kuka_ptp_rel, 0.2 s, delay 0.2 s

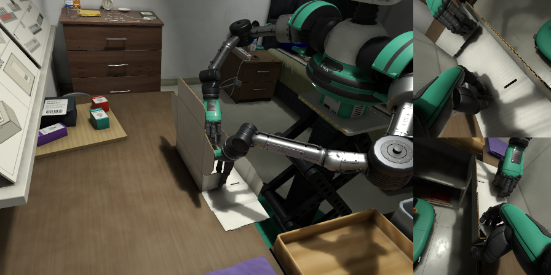R joints 67 57 -86 105 94 -47 -29, 413 -121 806, -17 1 -99, 35 94 -5, 58, tips 15 10 124, 21 83 125, 4 84 125, -13 89 121, -27 87 109. L joints 62 41 -75 92 76 -58 -44, 491 99 786, 13 20 -97, -7 98 19, 25, tips 15 -34 125, 20 -46 120, 4 -103 124, -13 -107 121, -28 -103 103. Torso joints 263. Base. Camera 823 692 1402, -34 -75 -56, -93 34 11

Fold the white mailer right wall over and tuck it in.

R: PTP_REL {A1 -0.04, A2 -0.45, A3 -0.31, A4 1.40, A5 -6.73, A6 1.27, A7 11.96}
R: GRIP(58.2)
R: SET_little({little_x 0.0, little_y -1.2, little_z -0.3})
L: GRIP(10.1)
